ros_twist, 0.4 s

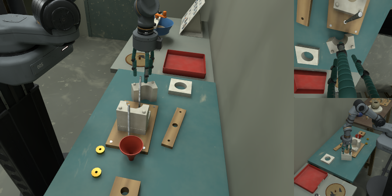R 403 288 124, 0 0 -100, -49 -87 0, 66. Base. Camera 612 -463 628, -19 75 -63, 96 28 5

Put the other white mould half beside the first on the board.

twist: {linear: {x: 0.002, y: -0.001, z: -0.104}, angular: {x: 0.00, y: 0.00, z: 0.00}}
gripper: {position: 0.066}
cmd_vel: {linear: {x: 0.000, y: 0.000}, angular: {z: 0.000}}
